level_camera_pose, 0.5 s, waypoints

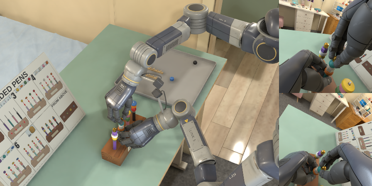R -62 955 855, 1 100 0, -75 1 -66, 5, tips 14 37 125, 24 57 126, 6 58 126, -10 40 63, -22 39 57. L -64 1025 855, -69 58 44, 54 0 84, 4, tips 15 -38 124, 21 -56 125, 3 -59 124, -12 -53 122, -27 -55 109. Base. Camera 1111, 0 70 72, 100 0 0
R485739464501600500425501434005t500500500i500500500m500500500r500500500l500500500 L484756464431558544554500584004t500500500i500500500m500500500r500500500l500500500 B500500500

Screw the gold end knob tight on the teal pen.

R484739463501600499401501516000t502505498i499497499m500498499r500501498l501501498 L484756464431557544554500584000t501484494i499508497m501508497l499500500
